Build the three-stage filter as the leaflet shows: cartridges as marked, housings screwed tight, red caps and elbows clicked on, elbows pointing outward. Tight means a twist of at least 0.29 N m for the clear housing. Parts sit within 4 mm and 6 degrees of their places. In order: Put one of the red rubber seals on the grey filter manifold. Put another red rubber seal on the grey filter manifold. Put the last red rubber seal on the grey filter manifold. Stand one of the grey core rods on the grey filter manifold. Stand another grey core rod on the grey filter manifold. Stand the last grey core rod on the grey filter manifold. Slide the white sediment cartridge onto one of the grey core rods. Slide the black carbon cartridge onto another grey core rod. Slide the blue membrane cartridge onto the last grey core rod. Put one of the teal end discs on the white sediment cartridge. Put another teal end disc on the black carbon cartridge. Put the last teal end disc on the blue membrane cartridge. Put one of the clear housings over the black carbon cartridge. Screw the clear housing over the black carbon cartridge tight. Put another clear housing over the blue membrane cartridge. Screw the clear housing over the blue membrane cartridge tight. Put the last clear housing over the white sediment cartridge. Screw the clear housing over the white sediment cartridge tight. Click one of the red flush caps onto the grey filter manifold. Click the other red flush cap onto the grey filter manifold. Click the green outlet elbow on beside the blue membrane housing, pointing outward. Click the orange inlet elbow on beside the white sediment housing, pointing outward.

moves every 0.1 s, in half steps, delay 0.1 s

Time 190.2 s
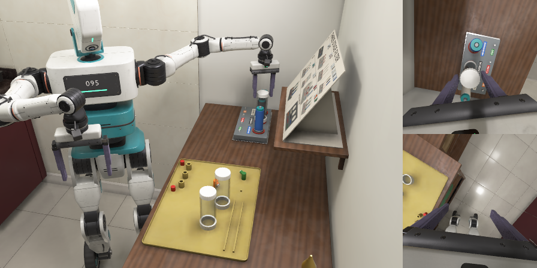C532 R407685483500600500402500481128e339639508 L569702660502600500402502478069e494642670

L501502498500398500500
L500502500500398500500
L499500502498398499500
L500498500498398499500
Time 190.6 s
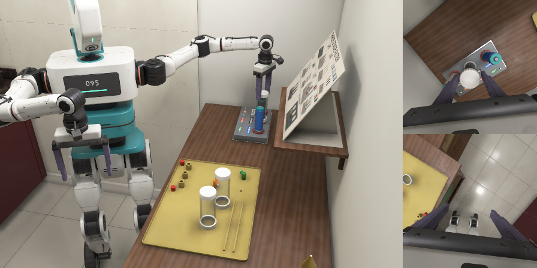C532 R407685483500600500402500481128e339639508 L569702660501600500447501415069e494642670

L500500500497398501500
L500500500497398501500
L500500500500398500500
L500500500500398500500
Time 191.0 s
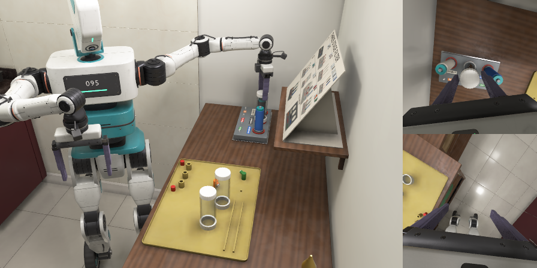C532 R407685483500600500402500481128e339639508 L569702661501600500522500403069e494642670

L500500500498398499500e500492500
L500500500498398499500
L500500500498398499500
L500500500498398499500
